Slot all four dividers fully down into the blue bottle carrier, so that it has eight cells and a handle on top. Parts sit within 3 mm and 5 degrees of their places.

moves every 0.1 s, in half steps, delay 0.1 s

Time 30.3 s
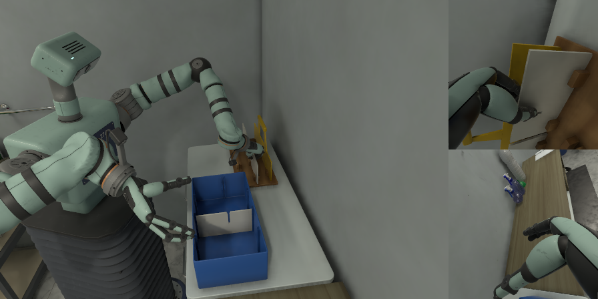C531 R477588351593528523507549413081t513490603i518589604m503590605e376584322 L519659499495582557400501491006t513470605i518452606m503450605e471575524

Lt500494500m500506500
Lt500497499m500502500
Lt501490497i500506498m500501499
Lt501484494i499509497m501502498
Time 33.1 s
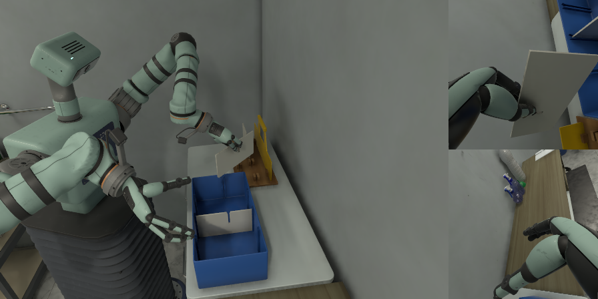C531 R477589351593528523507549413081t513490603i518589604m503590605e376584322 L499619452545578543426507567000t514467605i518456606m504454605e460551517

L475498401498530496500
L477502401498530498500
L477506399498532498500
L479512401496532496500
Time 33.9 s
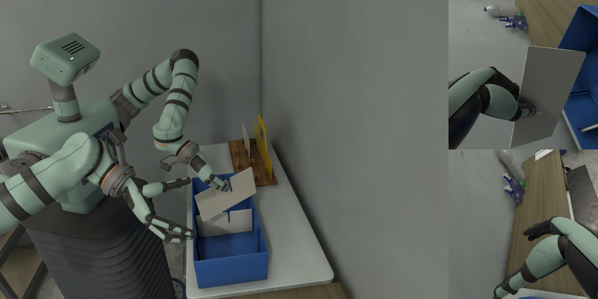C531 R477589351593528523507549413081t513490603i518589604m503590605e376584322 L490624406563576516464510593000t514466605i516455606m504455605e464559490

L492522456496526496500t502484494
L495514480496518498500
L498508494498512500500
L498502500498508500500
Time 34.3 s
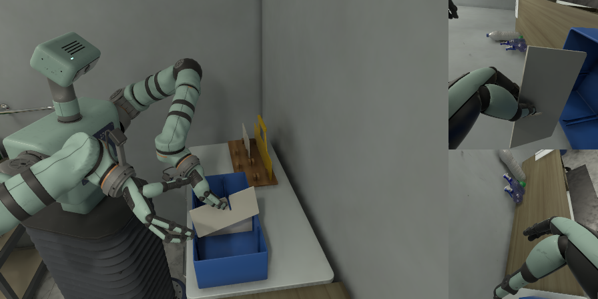C531 R477589351593528523507549413081t513490603i518589604m503590605e376584322 L489629397566575503481512597000t514466605i516455606m504455605e466566485

hold
hold
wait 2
L500498504
L500498506
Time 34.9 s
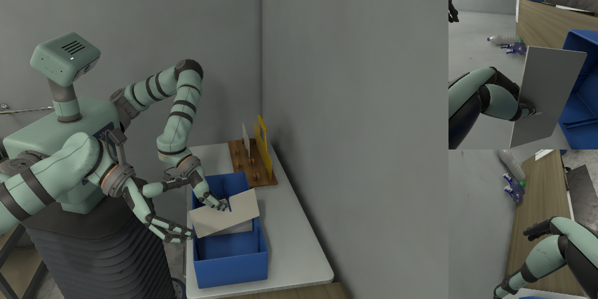C531 R477589351593528523507549413081t513490603i518589604m503590605e376584322 L489629397566575501483513598000t514466605i516455606m504455605e466567486

hold
hold
Lt501483493m500503499
hold
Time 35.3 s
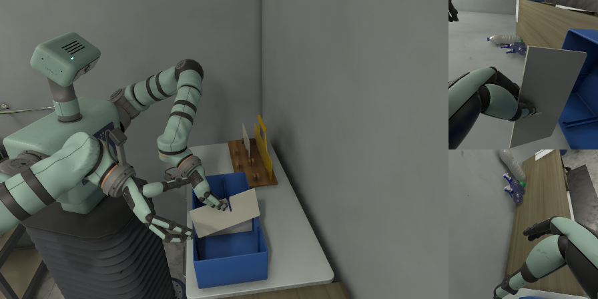C531 R477589351593528523507549413081t513490603i518589604m503590605e376584322 L489630397566576501483513598000t514466605i516455606m504455605e467567486

L498496502502502500500
L498496502504508502500
L500496502506510504500
L500496504506512506500
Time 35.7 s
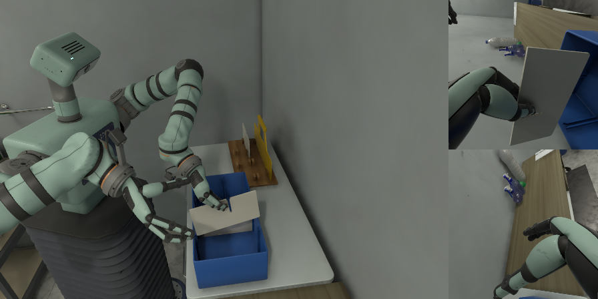C531 R477589351593528523507549413081t513490603i518589604m503590605e376584322 L489630397565576501487510599000t513466605i516455606m504454605e467567486

L498496504506512506500e496490502
L498496502506512504500
L498496502506512504500e492486496
L500496502506512504500
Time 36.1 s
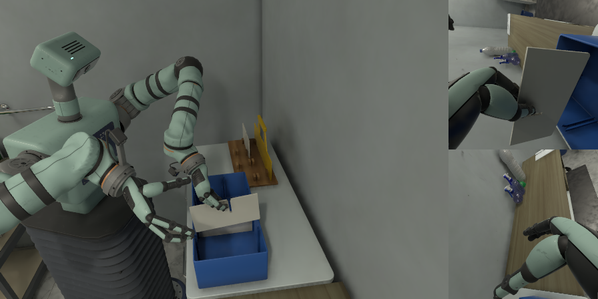C531 R477589351593528523507549413081t513490603i518589604m503590605e376584322 L489630397562578499495505600000t513466605i516455606m504454605e466565488

L498496502506510504500
Le496494496
hold
hold
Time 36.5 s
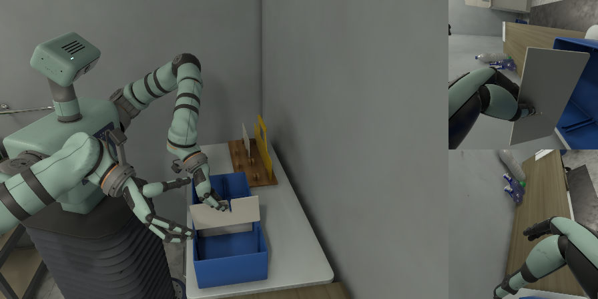C531 R477588351593528523507549413081t513490603i518589604m503590605e376584322 L489629397560580498501501600000t513466605i516455606m504454605e465562488

hold
hold
L498510504494496498500
L496522504490492497500
L492522502
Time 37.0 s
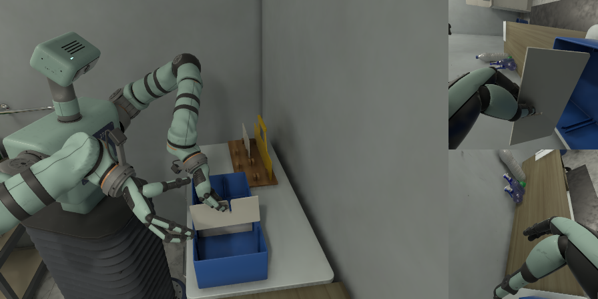C531 R477588351593528523507549413081t513490603i518589604m503590605e376584322 L489631397561579498499503600000t513466605i516455606m504454605e465563488

L490518501498498500500
L496516502498498506500
L504514504499500510500
L506510504498500508500
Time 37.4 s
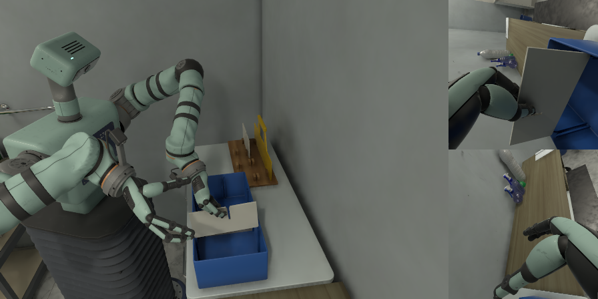C531 R477589351593528523507549413081t513490603i518589604m503590605e376584322 L488636397560580497496506600000t513466605i516455606m504454605e467567487

L504504504498500506500
hold
hold
hold
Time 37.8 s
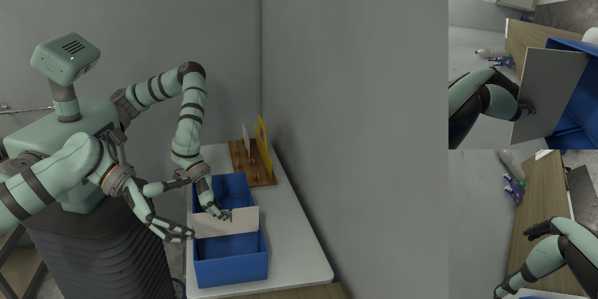C531 R477589351593528523507549413081t513490603i518589604m503590605e376584322 L490638397556583496496507600000t513466605i516455606m504454605e468569488

hold
L500512504
L500532504
L498554504
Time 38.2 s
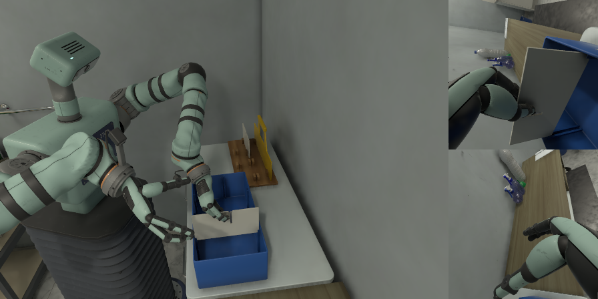C531 R477588351593528523507549413081t513490603i518589604m503590605e376584322 L490640397556583497496507600000t513466605i516455606m504454605e468570488

L498568504
L498570502
L498564502
L498546504
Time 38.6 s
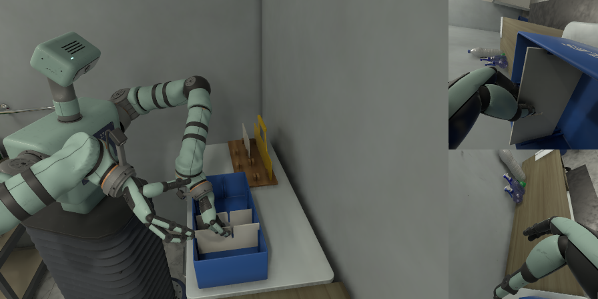C531 R477589351593528523507549413081t513490603i518589604m503590605e376584322 L490655397556583497496507600000t513466605i516455606m504454605e471580485

L498526504
hold
L496500502
hold
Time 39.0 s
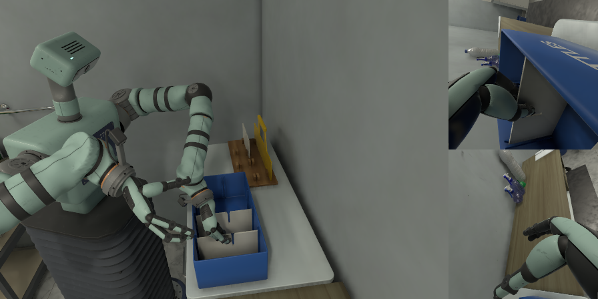C531 R477588351593528523507549413081t513490603i518589604m503590605e376583322 L490660397556583496496507600000t512466605i516455606m504454605e472586484

hold
L500496502t503488495i501511496m500503498
L500492502t501496499i500503499m500501500
L500488502t500501500i499499500m500499500
L498480502t499501500i499498500m500498500
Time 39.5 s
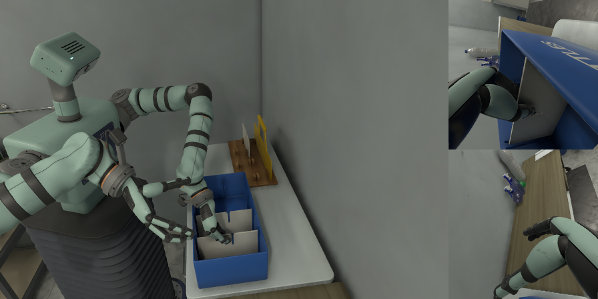C531 R477589351593528523507549413081t513490603i518589604m503590605e376584322 L490660397556583497496507600000t513467605i517455606m504454605e472586484

L496464504t499501500i499498500m500498500
L498450508t499502500i500498500m500497500
L502440530t500505499i499494499m500495500
L503438556500498500500t500510499i500489499m500490500
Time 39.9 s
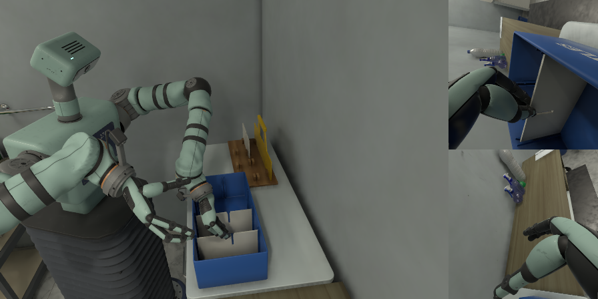C531 R477588351593528523507549413081t513490603i518589604m503590605e376584322 L490653397556583496496507600004t512469605i516452606m504452606e471580486

L504450580500490504500t501511500i501488499m500489500
L507464596501480510500t501509500m500493500
L509472602499472514500i502496500
L507478604499466518500m500499500
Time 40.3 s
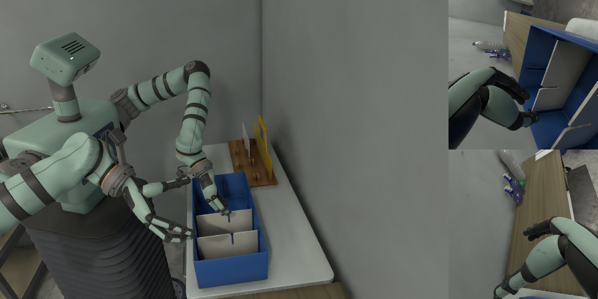C531 R477588351593528523507549413081t513490603i518589604m503590605e376584322 L491643413554584500489507599025t512479605i516441605m504441605e471570500

L507482604499466518500i501500500
L508484606497466518500
L508488610497464516500
L508490614495464516500
